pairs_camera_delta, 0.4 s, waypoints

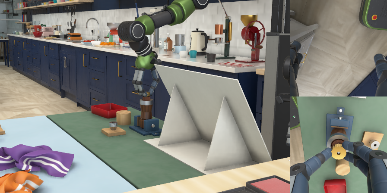R 5 -17 1491, 0 98 17, -78 11 -62, 17, tips 0 -19 145, 12 15 146, -12 15 146. L 494 128 1272, 0 98 18, 62 -14 77, 126, tips 0 75 145, 12 -74 147, -12 -74 147. Base. Camera 1204, 0 -98 -18

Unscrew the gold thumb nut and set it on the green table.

R: position x=-2 y=-1 z=-1 rotation rx=+0.3 ry=-60.1 rz=-10.9 grip=-14 thumb thumb_x=+0 thumb_y=+16 thumb_z=-6 index index_x=+0 index_y=-9 index_z=-3 middle middle_x=+0 middle_y=-10 middle_z=-4 | L: position x=+0 y=+1 z=+1 rotation rx=-0.1 ry=+0.0 rz=+0.0 | base forward=+0 left=+0 turn_left=+0.0
